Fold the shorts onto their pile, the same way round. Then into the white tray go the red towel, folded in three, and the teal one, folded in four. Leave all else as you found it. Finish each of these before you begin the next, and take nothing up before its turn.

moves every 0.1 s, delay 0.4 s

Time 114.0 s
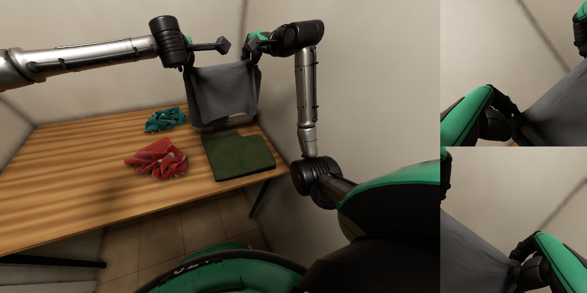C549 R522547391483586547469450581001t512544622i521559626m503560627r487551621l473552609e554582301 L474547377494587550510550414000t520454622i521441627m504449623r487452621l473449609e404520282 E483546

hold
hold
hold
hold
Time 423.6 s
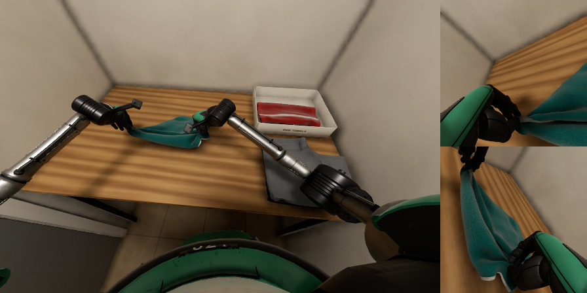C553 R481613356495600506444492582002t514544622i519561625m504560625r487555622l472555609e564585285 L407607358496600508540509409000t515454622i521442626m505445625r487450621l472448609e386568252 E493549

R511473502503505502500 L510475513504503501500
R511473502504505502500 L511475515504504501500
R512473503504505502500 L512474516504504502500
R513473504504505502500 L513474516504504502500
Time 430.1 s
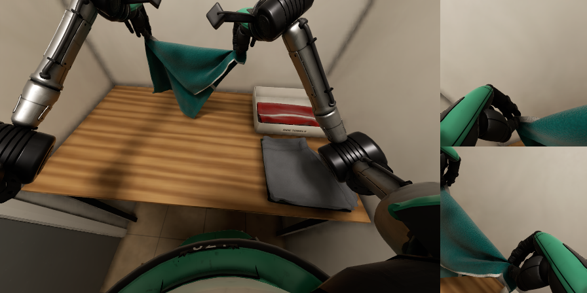C554 R512543373493589546487454588002t513545621i519561625m504561626r487555622l472555609e572569297 L440541398496588547508547412000t515454622i521441626m505445625r487450621l472448609e408550288 E493549

hold
hold
hold
R501499505 L500499505501500500500
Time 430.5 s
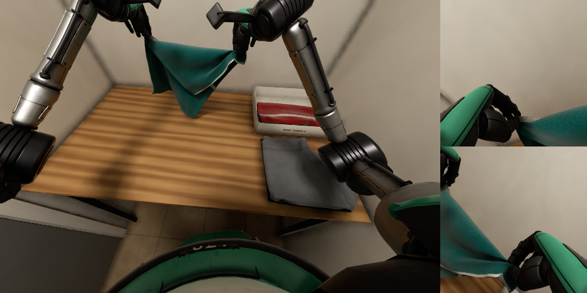C554 R512543373493589546487454588002t513545621i519561625m504561626r487555622l472555609e572569297 L440541398496588547508547412000t515454622i521441626m505445625r487450621l472448609e408550288 E493549

R501498511501500500500 L501499512
R501498518502500500500 L502500519502500500500
R501499523503500500500 L502500522503500500500
R501499520 L502500519
R500500514502499500500 L501501514
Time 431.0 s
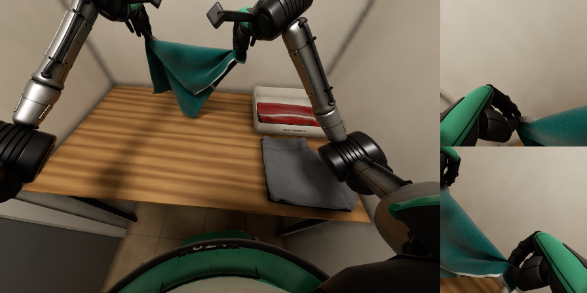C553 R512542375493589546487454588002t513545621i519561625m504561626r487555622l472555609e572569298 L440541400496588547508547412000t515454622i521441626m505445625r487450621l472448609e408550288 E493549

R499507505 L500507505501498500500
R499516498500499500500 L499515498500497500500
R499524493499498500500e510511489 L498525494499496500500e494512494
R499529492499498500500 L498529492499496500500
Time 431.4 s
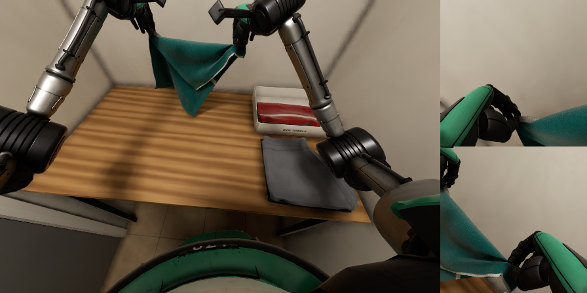C554 R512542383493587548486451586001t513545621i519561625m504561626r487555622l472555609e571567299 L440542408496587549508549413000t515454622i521441626m505445625r487450621l472448609e414547291 E493549

R499530492498499500500 L499531491498497500500
R498528491498499500500 L499528491498498500500
R498525488498499500500 L498524489498499500500
R498522486497500500500 L497522487498500500500
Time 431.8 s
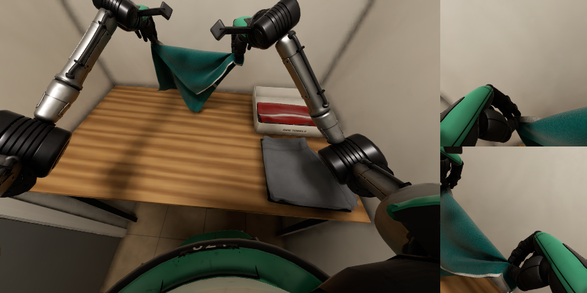C553 R512550382492588548484452586001t513545621i519561625m504561626r487555622l472555609e573570296 L440550408494587548512549413000t515454622i521441626m505445625r487450621l472448609e414550291 E493549

R497520485497500499500 L496520485498500500500
R497520484497500499500 L496520483497500499500
R497520482497500499500 L496520482497500499500
R496519481497500500500 L497519481497500499500
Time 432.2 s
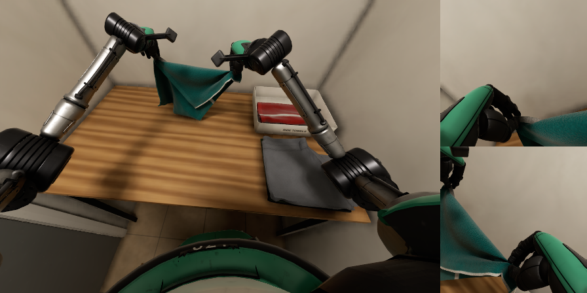C554 R511562378491589545483454587002t513545621i519561625m504561626r487555622l472555609e576576290 L439561403493589546514546412000t515454622i521441626m505445625r487450621l472448609e412556287 E493549

R496519480497500500500 L497518481497500500500
R496519480496500499500 L496518481496500500500e488506487
R497519481496501499500 L496519481496500499500e488505487
R496518482496500499500 L495519482496500499500
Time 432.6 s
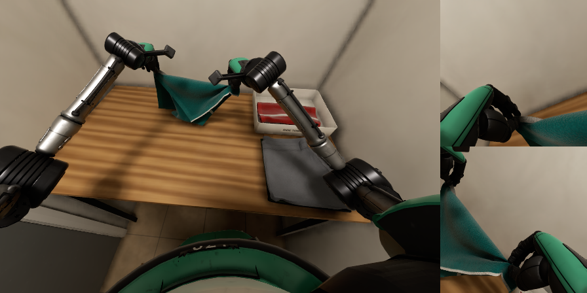C554 R510571371492591541482458589002t513544621i519561625m504561626r487555622l472555609e577580286 L438570396494590542514543411000t515454622i521441626m505445625r487450621l472448609e407562282 E493549

R496518482495500499500 L496518482495499499500
R496518482495500499500 L496517482495499499500
R496517482495499499500 L496517481494498499500
R496517481494499498500 L496518481494498499500
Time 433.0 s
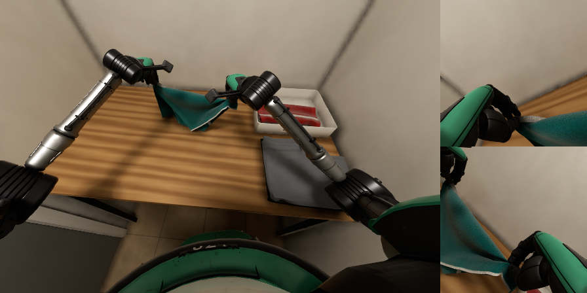C553 R508579362493593536482463591002t513544621i519561625m504561626r487555622l472555609e578583281 L436579387494592538515538409000t515454622i521441626m505445625r487450621l472448609e402565276 E493549

R496517480493499498500e503502495 L496517482494498499500
R496517481493499499500 L496517481493497499500
R496517481494499499500 L496517481493497499500
R495517481494498499500t507532481 L496517481494498499500
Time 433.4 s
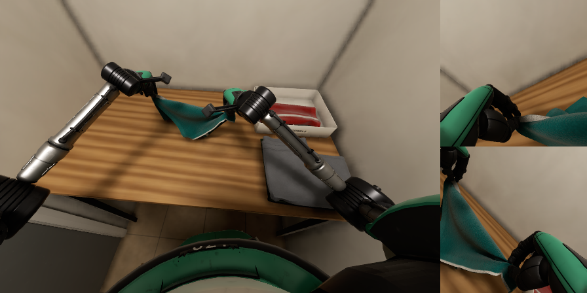C553 R506587354494595530481470593002t513544622i519561625m504561626r487555622l472555609e579586277 L434587379495595530517531406000t515454622i521441626m505445625r487450621l472448609e399568270 E493549

R495517481494498498500 L495517481494498499500
R496517481494499498500 L495517481494498498500
R495517481494499499500 L496517481495499498500
R495517481495499499500 L495517481495499499500
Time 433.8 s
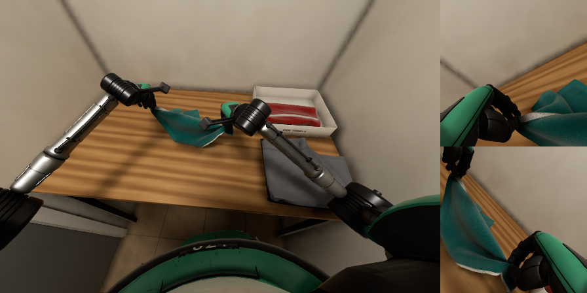C553 R504595345495598520479479595002t514544622i519561625m504561626r487555622l472555609e580588274 L433595371496598521521521405000t515454622i521441626m505445625r487450621l472448609e396570266 E493549

R495517481495499499500 L495517481495499499500e492499489
R495517481495499499500 L495517482495498499500
R496515483496499499500 L495515483495499499500
R497513485496499499500 L496513485496499499500
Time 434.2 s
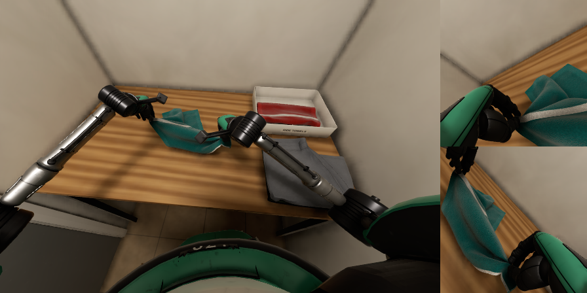C553 R502603337497599512477488596002t514544622i519561625m504560626r487555622l472555609e579590270 L430602362497599513523513404000t515454622i521442626m505445625r487450621l472448609e394572261 E493549

R497510489497499499500 L497510489497499499500
R498507492498499499500i501477490 L498507492
L499503496499500500500
hold
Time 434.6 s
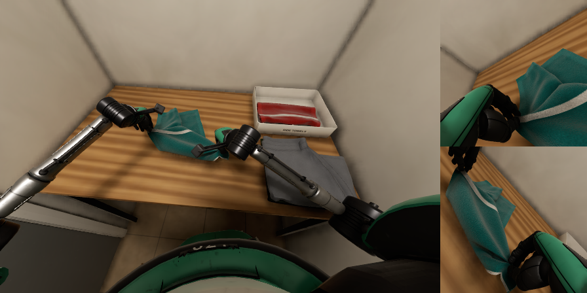C553 R500610329498600506475494597002t514544622i519560625m504560626r487554622l472555609e579591266 L428609354499600506525506403000t515454622i521442626m505445625r487450621l472448609e390572256 E493549

hold
hold
hold
hold
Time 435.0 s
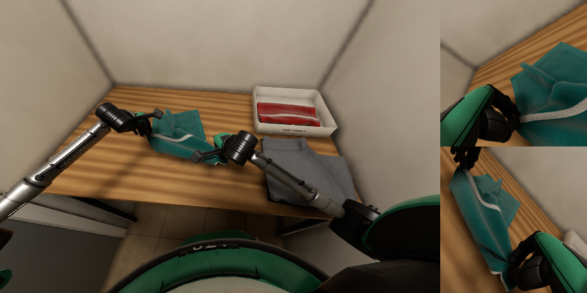C553 R500612326499600503474497596002t514544622i518560625m504560625r487554622l472555609e579592265 L428612351499600504526504404000t515454622i521442626m505445625r487450621l472448609e389572253 E493549

B498501500
B488504500
B473508500
Rr500499500 B460511502
B451512507
B457512504
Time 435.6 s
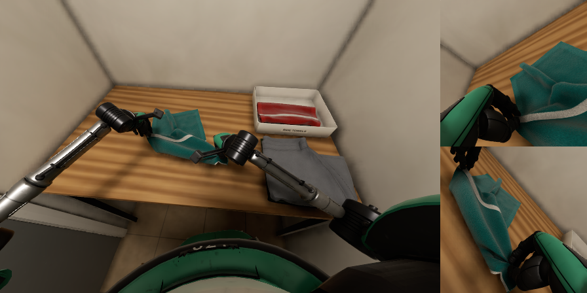C554 R500612326499600503474497596002t513544622i518560625m504560625r487554622l472555609e579592265 L428612351499600503526503404000t515454622i521442626m505445625r487450621l472448609e389572253 E493549

B476508498
hold
hold
L505504509
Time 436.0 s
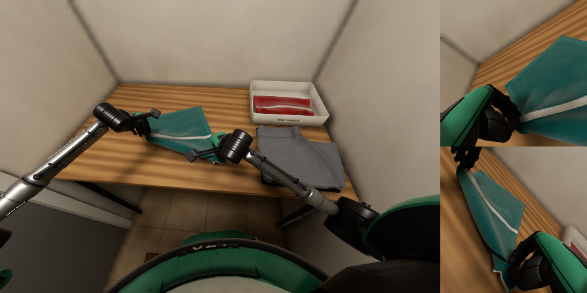C553 R494612328498600504474496596002t513544622i518560625m504560625r487554622l472555609e569593273 L422610354498600504526505404000t515454622i521442626m505445625r487450621l472448609e381572260 E493549

hold
hold
hold
hold
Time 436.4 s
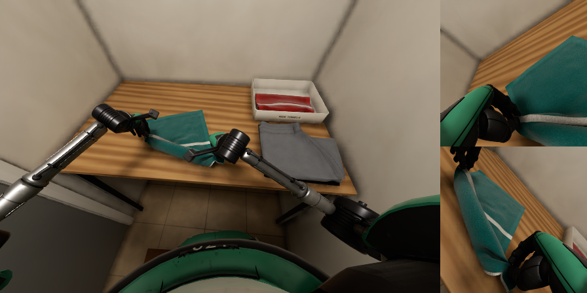C553 R494613328499600503474497596002t513544622i518560625m504560625r487554622l472555609e569593268 L422612353499600503526503404000t515454622i521442626m505445625r487450621l472448609e383572253 E493549

hold
hold
hold
R497500499 L497501500
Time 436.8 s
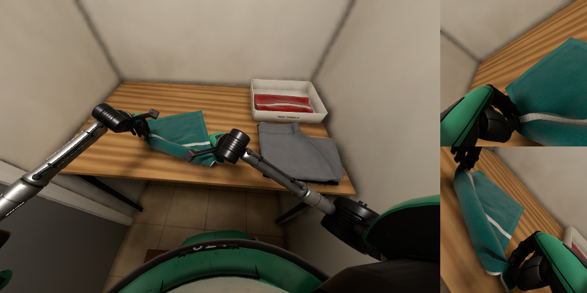C553 R494612329499600504474496596002t513544622i518560625m504560625r487554622l472555609e570593271 L422612354499600504526504404000t515454622i521442626m505445625r487450621l472448609e383572256 E493549

hold
hold
hold
R499502502
